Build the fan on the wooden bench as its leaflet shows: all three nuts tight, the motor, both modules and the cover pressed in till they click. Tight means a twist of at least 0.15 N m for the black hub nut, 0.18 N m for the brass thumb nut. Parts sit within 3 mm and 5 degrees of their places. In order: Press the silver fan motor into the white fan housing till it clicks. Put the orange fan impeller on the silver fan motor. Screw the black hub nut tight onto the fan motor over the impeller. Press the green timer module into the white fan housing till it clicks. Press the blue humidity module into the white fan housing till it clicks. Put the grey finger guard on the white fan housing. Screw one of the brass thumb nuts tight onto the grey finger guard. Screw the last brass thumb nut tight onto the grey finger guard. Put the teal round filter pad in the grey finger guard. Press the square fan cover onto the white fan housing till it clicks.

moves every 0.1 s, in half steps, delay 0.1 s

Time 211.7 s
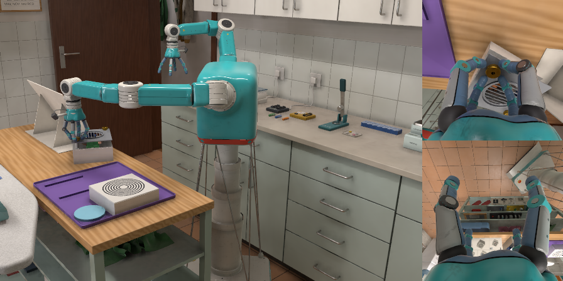C518 R449602849499600500491500400126t500427623i572500623m500572623r428500623e519549871 L360646697500600500403500478033t500523623i523500623m500477623r477500624e425593665

L502496500500392500500
L502496500498392500500
L502496500498392500500
L500496500500392500500
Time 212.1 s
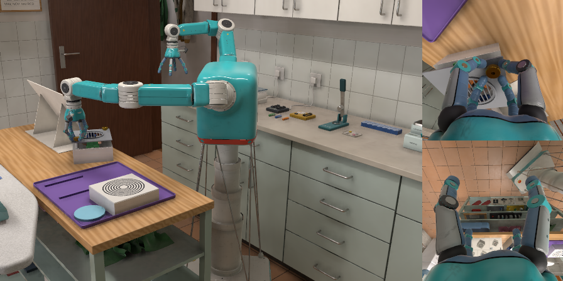C518 R449602849499600500491500400126t500427623i572500623m500572623r428500623e519549871 L360646697500600500450500413033t500523623i523500623m500477623r477500624e425593665

L500496500500392502500
L502496500500396502500
L502496500500430500500
L502496500500472500500
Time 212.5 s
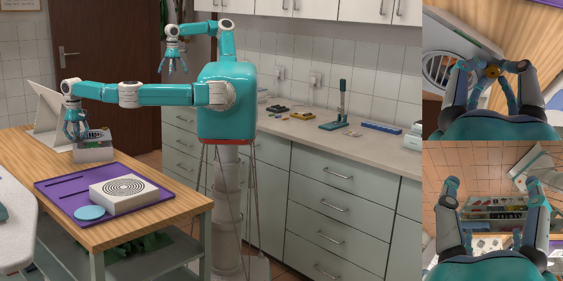C518 R449602849499600500491500400126t500427623i572500623m500572623r428500623e519549871 L360646697500600501525501403033t500523623i523500623m500477623r477500624e425593665

hold
hold
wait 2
Lt500495500i494500500m500505500r506500500
L502498498
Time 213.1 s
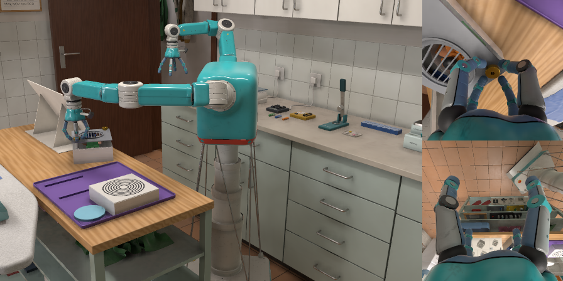C518 R449602849499600500491500400126t500427623i572500623m500572623r428500623e519549871 L360646697500600501531501405032t500523623i523500623m500477623r477500624e425593665

Lt500495500m500505500r506500499
Lt500495500i494500499m500505500r507500499
Lt500495500i496500500m500500499r502500500
L502496500500508500500t500496498i492500497m500507497r508500497
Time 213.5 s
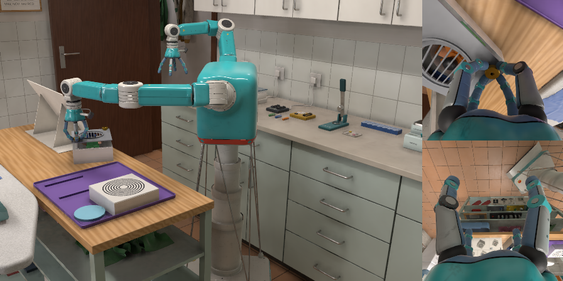C518 R449602849499600500491500400126t500427623i572500623m500572623r428500623e519549871 L360646697500600501531501405023t500517624i518500624m500481624r482500624e425593665

L502496500500546498500t500486492i478500487m500522488r522500487
L502498500500586498500t500478485i468500476m500533478r533500476
L502498500500604500500t500483489i474500483m500527484r527500482
L502496500502608500500m500526484
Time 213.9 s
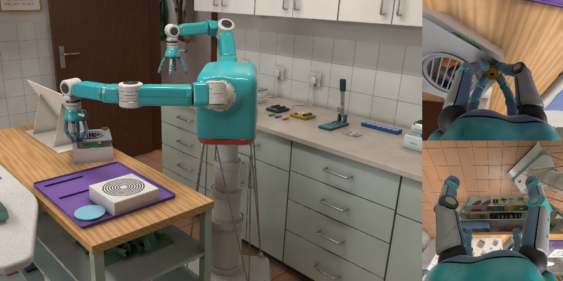C518 R449603849500600500491500400126t500427623i572500623m500572623r428500623e519549871 L360647697500600500487500401019t500515622i516500623m500483623r484500623e425593665

L502496500502610500500
L502496500500610500500t500482490i473500483m500527483r528500482
L502496500500608500500
L502496500500610500500
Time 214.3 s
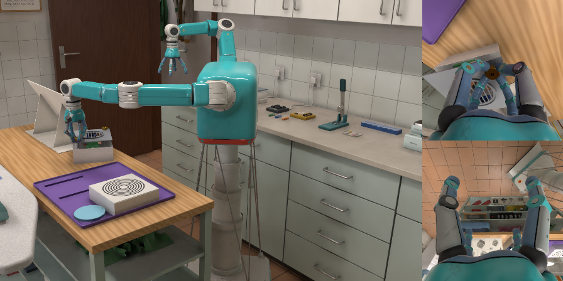C518 R449602849499600500491500400126t500427623i572500623m500572623r428500623e519549871 L360647697500600501418500443019t500515622i516500623m500483623r483500623e425593665

L504496500500610500500
L504496500500608500500
L502498500502608500500t500481488i472500481m500529481r529500480
L502498500502610500500
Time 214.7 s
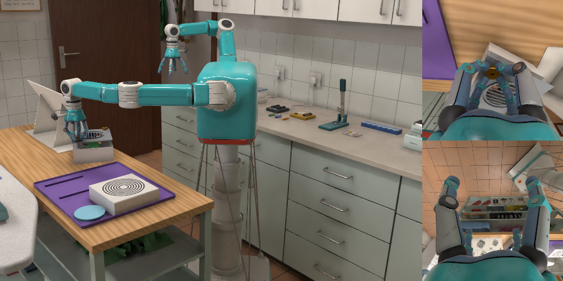C518 R449602849499600500491500400126t500427623i572500623m500572623r428500623e519549871 L360647697500600500402500522019t500515622i516500623m500483622r484500623e425593665

L502498500500610500500
L502500500500608500500
L502500498500608500500t500479487i469500478m500531478r532500477
L502500498500610500500t500477485i466500474m500534475r535500474
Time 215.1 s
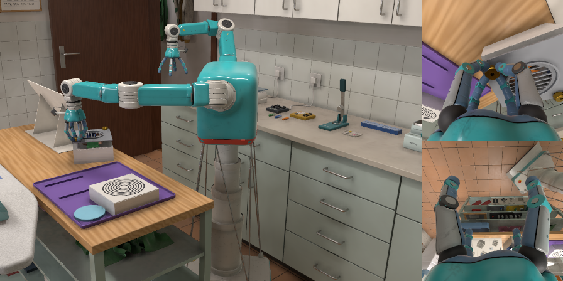C518 R449602849499600500491500400126t500427623i572500623m500572623r428500623e519549871 L360647697500600501451499587019t500515622i516500623m500483622r484500623e425593665

L502500498500610498500
L500500498500610498500
L500500498500608500500
L500500498500602500500
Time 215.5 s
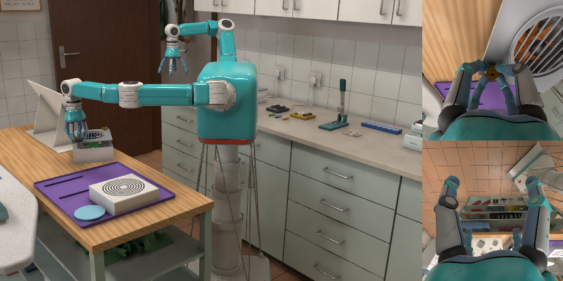C518 R449602849499600500491500400126t500427623i572500623m500572623r428500623e519549871 L360647697500600500531500595019t500515622i516500622m500483622r484500623e425593665

L500500498500564500500
L502500498500524500500
hold
hold
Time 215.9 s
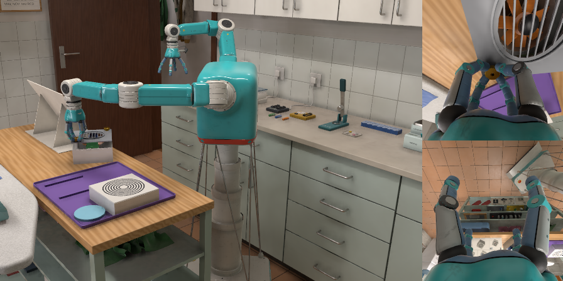C518 R449602849499600500491500400126t500427623i572500623m500572623r428500623e519549871 L360647697500600500565500576019t500515622i516500623m500483622r484500623e425593665

Lt500482489i473500482m500527483r528500482
L502498500t500494497i490500496m500510496r511500496
Lt500501500i501500500m500499500r499500500
Lt500502500i502500500m500498500r498500500
Lt500503500i502500500m500497500r497500500
Lt500504500i503500500m500497500r497500500
hold
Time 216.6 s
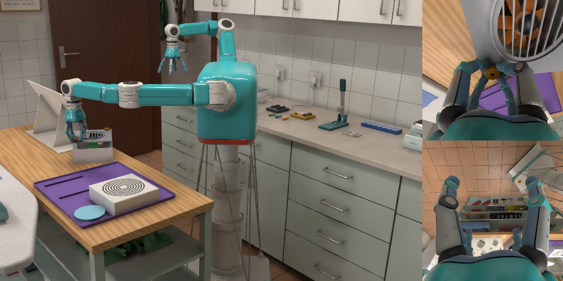C518 R449602849499600500491500400126t500427623i572500623m500572623r428500623e519549871 L360647697500600500565500576026t500519622i519500623m500480623r481500623e425593665

Li503500500m500499500
L502494500t500503500i505500500m500498500r496500500
L502478498t500511500i513500500m500489500r488500500
L503464492500498500500t500520501i520500500m500480500r480500500
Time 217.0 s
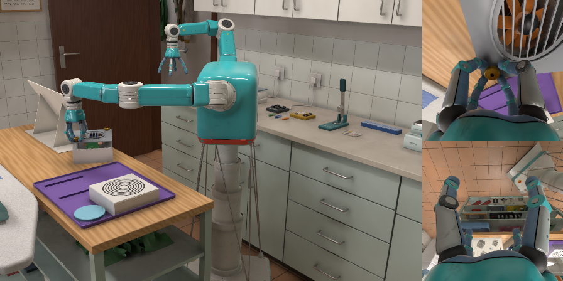C518 R449602849499600500491500400126t500427623i572500623m500572623r428500623e519549871 L360647697500600500565500576032t500523623i523500623m500477623r477500623e425592665

L510464473500496500500t500525501i525500500m500474500r474500500
L518474448500492500500t500527500i527500500m500472500r472500500
L528486422502488500500t500522500i524500500m500476500r476500500
L535494407502486500500t500514499r485500499
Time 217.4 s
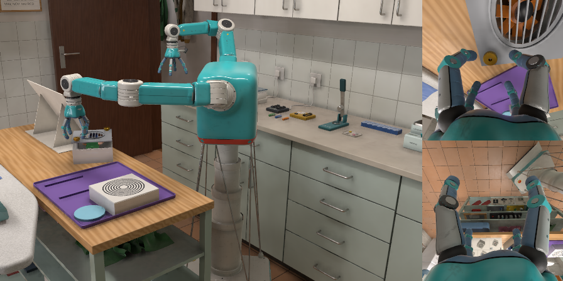C518 R449602849499600500491500400126t500427623i572500623m500572623r428500623e519549871 L363641689500600500561500579091t500553624i551500624m500448624r448500624e427589651

L539500401500486500500
L539502401500484500500r497500499
L537506401500484498500
L537510401500484498500
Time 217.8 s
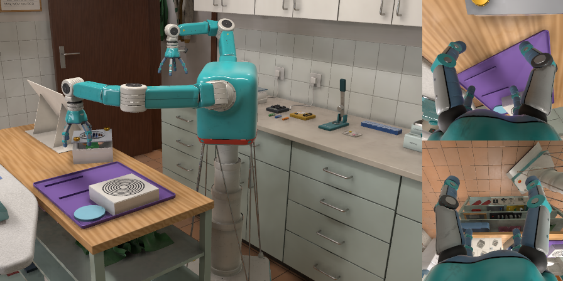C518 R449602849500600500491500400126t500427623i572500623m500572623r428500623e519549871 L371642667499600501552500586111t500562623i562500624m500438624r438500623e435589630

L537510401502486500500
L537510401502486500500
L537512401500484500500
L537512401500484498500
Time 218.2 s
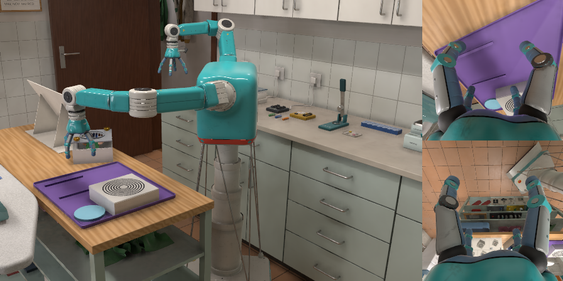C518 R449602849499600500491500400126t500427623i572500623m500572623r428500623e519549871 L379645645500600501541499591112t500563623i563500624m500438624r437500623e447589615

L537512401500486500500
L537512401500486500500
L539510401500484500500
L537510401500484500500
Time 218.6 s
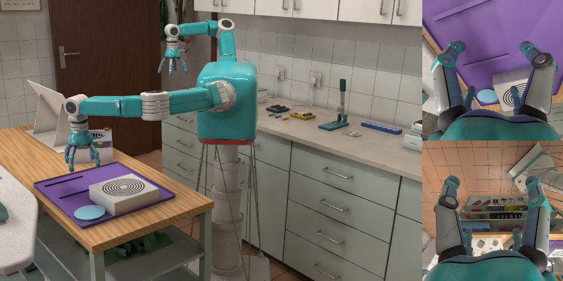C518 R449602849499600500491500400126t500427623i572500623m500572623r428500623e519549871 L386648626500600501532499595112t500563623i563500624m500438624r437500623e455589608

L537512403500484500500
L537512403500484498500
L537512401500486500500
L537512403500486500500
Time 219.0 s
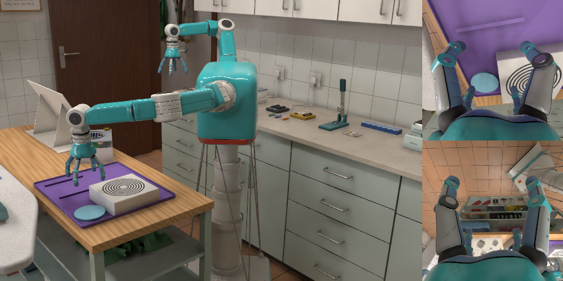C518 R449602849499600500491500400126t500427623i572500623m500572623r428500623e519549871 L394651601500600501519499598112t500563623i563500624m500438624r437500623e467588600

L535510411500486500500
L528508424500488500500
L520504446500492500500
L514502469500496500500
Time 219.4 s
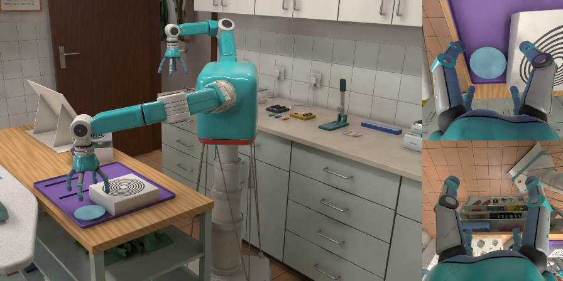C518 R449602849499600500491500400126t500427623i572500623m500572623r428500623e519549871 L401654583500600502509498600112t500563623i563500624m500437624r437500623e470588598

L509500483
L503498492498498500500
hold
hold
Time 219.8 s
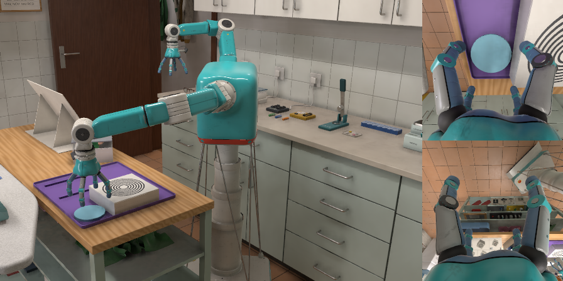C518 R449602849499600500491500400126t500427623i572500623m500572623r428500623e519549871 L402655579500600501508499600112t500563623i563500624m500437624r437500623e471588598

hold
hold
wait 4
L498512500
L496530500
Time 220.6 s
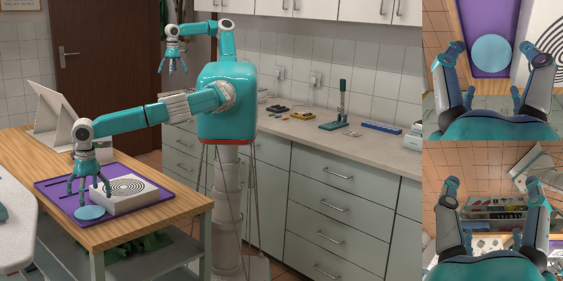C518 R449602849499600500491500400126t500427623i572500623m500572623r428500623e519549871 L402656579499600501508499600112t500563623i563500624m500437624r437500623e470589598

L498544500
L500550500
L502546500
L502538500
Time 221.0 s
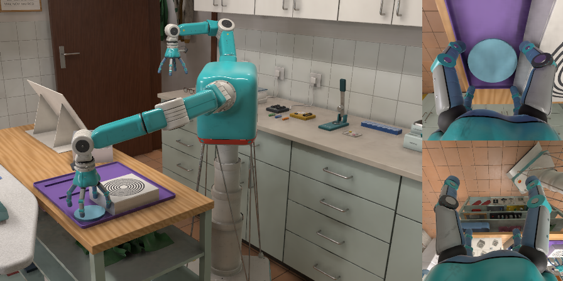C518 R449602849499600500491500400126t500427623i572500623m500572623r428500623e519549871 L402667579500600501507499600112t500563623i563500624m500437624r437500623e468594599

L500522500
L500508500
hold
L502498500
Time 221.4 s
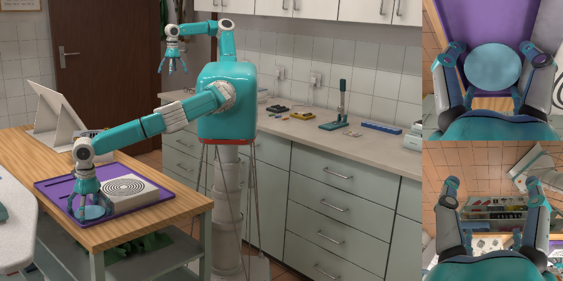C518 R449602849499600500491500400126t500427623i572500623m500572623r428500623e519549871 L402670579499600501507499600112t500563623i563500624m500437624r437500623e468596600

Lt500494500i497500499m500503499r504500500
Lt500493500i496500499m500504499r505500500
Li496500500m500504500r505500500
Lt500498500i494500500m500506500r505500500
Li494500500m500506500r505500500
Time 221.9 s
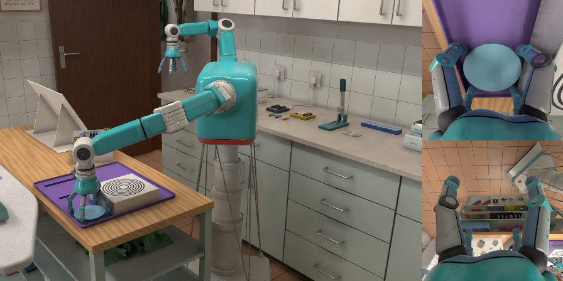C518 R449602849499600500491500400126t500427623i572500623m500572623r428500623e519549871 L402670579499600501507499600100t500556623i557500623m500443623r444500623e468596599

Lt500499500m500506500r505500500
Lt500498500i499500500m500501500r501500500
Lt500501500i498500500m500502500r501500500
Lt500498501i492500501m500508501r507500501
Lt500493501i486500501m500514501r514500501
Lt500490500i483500500m500517500r517500500
Lt500491500
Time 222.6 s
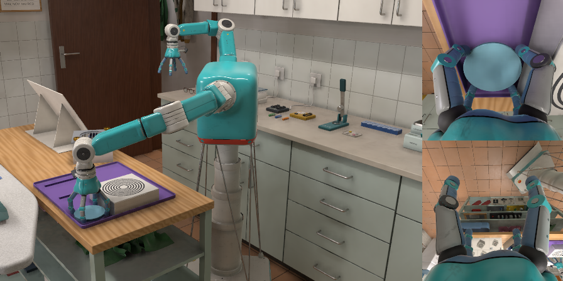C518 R449602849499600500491500400126t500427623i572500623m500572623r428500623e519549871 L402670579499600501507499600096t500555624i554500623m500446623r446500623e468596599

hold
hold
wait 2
L502488500
L502480500
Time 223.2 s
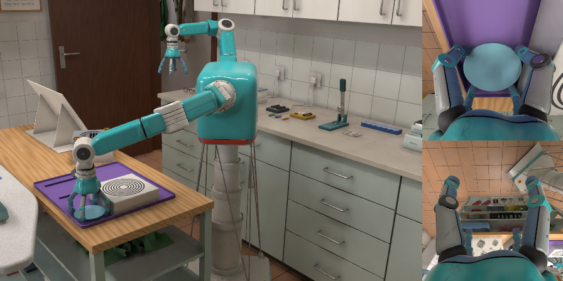C518 R449602849499600500491500400126t500427623i572500623m500572623r428500623e519549871 L402670579500600501507499600095t500555623i554500623m500446623r446500623e468596599

L500472500
L500468502
L500460502
L500452504
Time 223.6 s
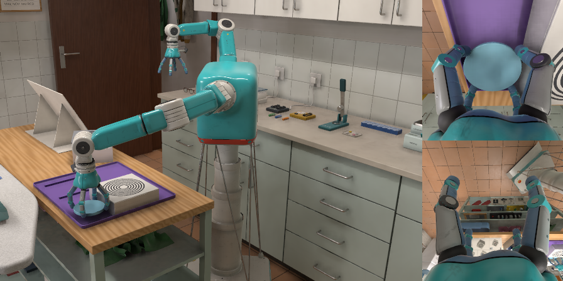C518 R449602849499600500491500400126t500427623i572500623m500572623r428500623e519549871 L402663580499600501508499600095t500555623i554500623m500446623r446500623e469593599

L495448518
L491448541
L485460569
L479472592
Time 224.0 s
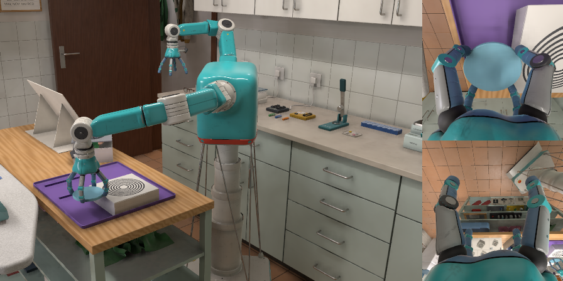C518 R449602849499600500491500400126t500427623i572500623m500572623r428500623e519549871 L399653589499600501508499600095t500555623i554500623m500446623r446500623e470588599

L478480602
L478482604
L478482604
L478482602e463496521
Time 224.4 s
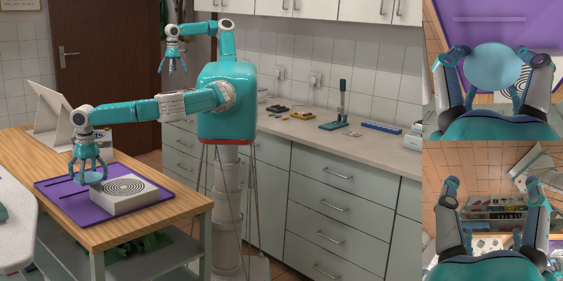C518 R449602849499600500491500400126t500427623i572500623m500572623r428500623e519549871 L394650611500600501507499600095t500555623i554500623m500446623r446500623e465588601

L476482602
L478482602
L478482604
L478482604
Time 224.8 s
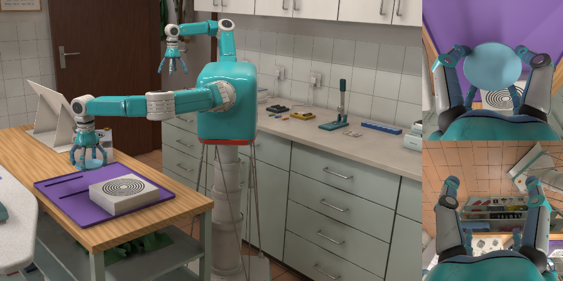C518 R449602849499600500491500400126t500427623i572500623m500572623r428500623e519550871 L389647634500600501507499600095t500555623i554500623m500446623r446500623e456588607

L478482602
L478482602
L478482602
L478482602
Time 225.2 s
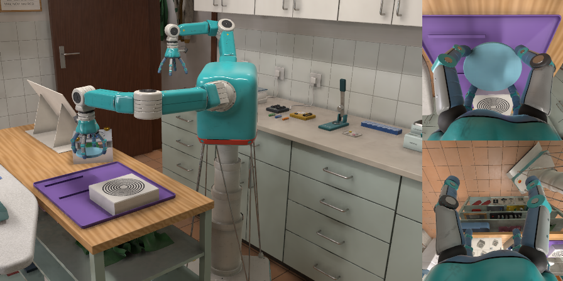C518 R449602849499600500491500400126t500427623i572500623m500572623r428500623e519550871 L384644657500600501508499600095t500555623i554500623m500446623r446500623e444589618

L480482602
L480482604
L478486604500500502500
L478488604
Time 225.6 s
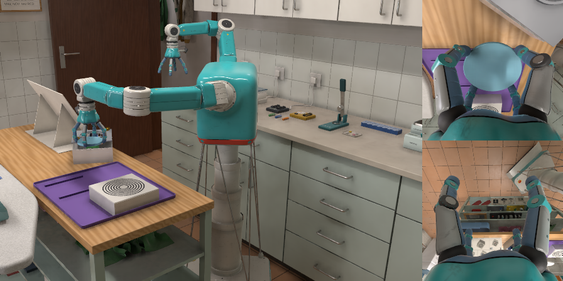C518 R449602849499600500491500400126t500427623i572500623m500572623r428500623e519550871 L379641677500600502507498600095t500555623i554500623m500446623r446500623e436590629

L480492602
L480494602
L480496602
L481496596
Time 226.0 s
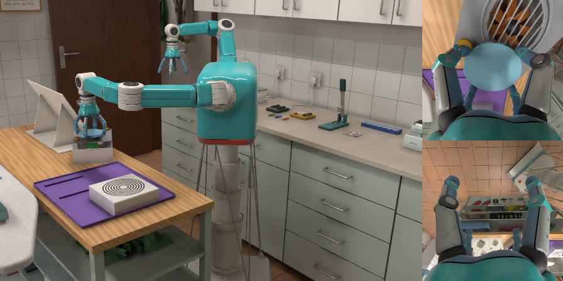C518 R449602849499600500491500400126t500427623i572500623m500572623r428500623e519550871 L374640703500600501507498600095t500555623i554500623m500446623r446500623e426590654

L485496571
L491496545
L496496522
L499496510
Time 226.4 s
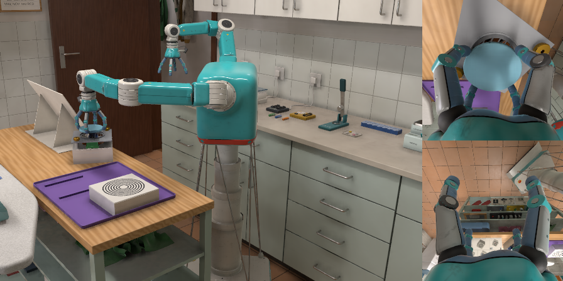C518 R449602849499600500491500400126t500427623i572500623m500572623r428500623e519550871 L371640714500600501507499600095t500555623i554500623m500446623r446500623e425590665

L500496504
L502496502
hold
hold
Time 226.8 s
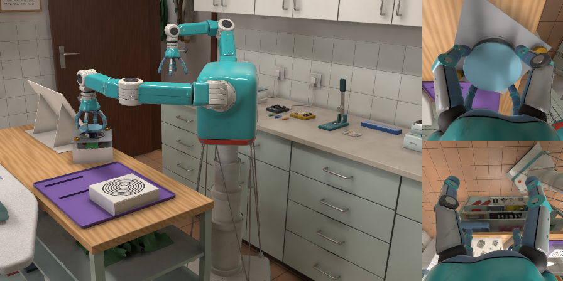C518 R449602849499600500491500400126t500427623i572500623m500572623r428500623e519550871 L371640715500600502507498600095t500555623i554500623m500446623r446500623e425590666

hold
hold
hold
hold
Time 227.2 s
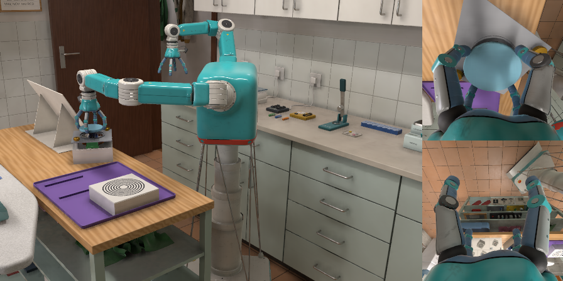C518 R449602849499600500491500400126t500427623i572500623m500572623r428500623e519550871 L371640715500600502507498600095t500555623i554500623m500446623r446500623e425590666

hold
L504512500
L506526500
L504524500
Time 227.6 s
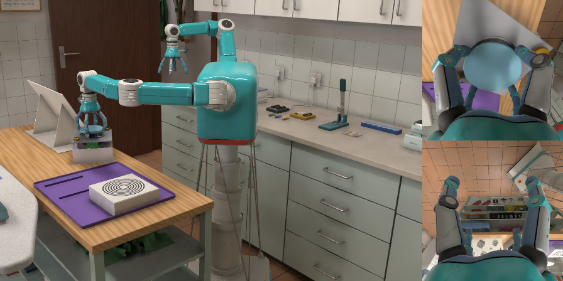C518 R449602849499600500491500400126t500427623i572500623m500572623r428500623e519550871 L371644715500600502508498600095t500555623i554500623m500446623r446500623e425592666

L502512500
L502504500
L502502500
hold
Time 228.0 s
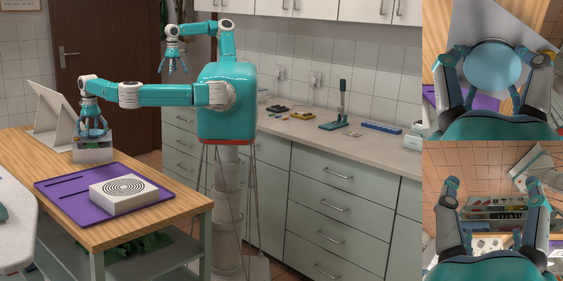C518 R449602849499600500491500400126t500427623i572500623m500572623r428500623e519550871 L371646715500600502507498600095t500555623i554500623m500446623r446500623e425593666

hold
hold
Lt500496500i492500500m500508500r508500500
Lt500499500i500500501m500500501r500500501
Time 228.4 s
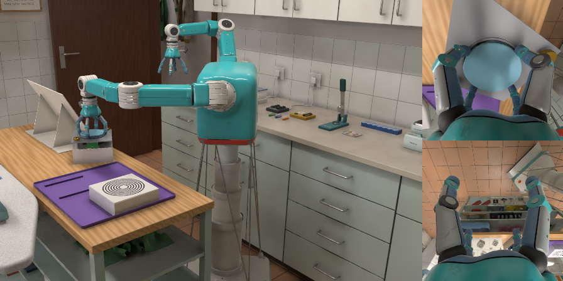C518 R449602849499600500491500400126t500427623i572500623m500572623r428500623e519550871 L372646715500600502507498600095t500555623i554500623m500446623r446500623e425593666

Lt500501500i502500500m500498500r499500500
Lt500503500i503500500m500498500r498500500
Lt500504500i503500500m500497500r497500500
Lt500507500i507500500m500492500r492500500
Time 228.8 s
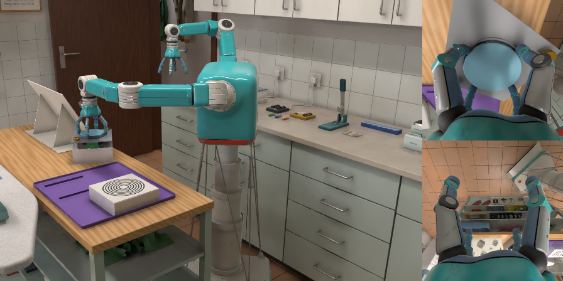C518 R449602849499600500491500400126t500427623i572500623m500572623r428500623e519550871 L372646715500600502507498600101t500558623i557500623m500443623r443500623e425593666

Lt500508500i508500500m500491500r491500500
hold
hold
hold
